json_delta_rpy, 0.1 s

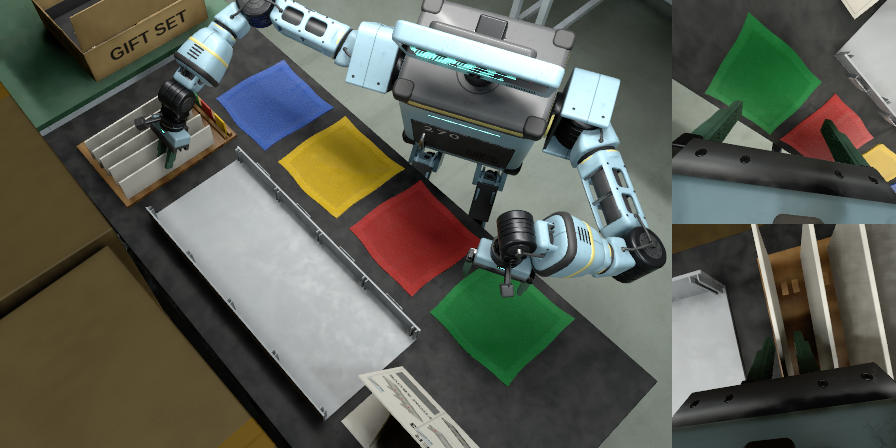R 362 -737 53, 37 -20 -91, -46 -89 0, 28. L 469 171 207, 0 0 -100, 0 -100 0, 110. Base. Camera 1140 69 1479, -46 -18 -87, -36 93 0

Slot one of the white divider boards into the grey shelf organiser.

{"right": {"position": {"x": 0.3, "y": -0.2, "z": 0.0}, "grip": 0.00}}
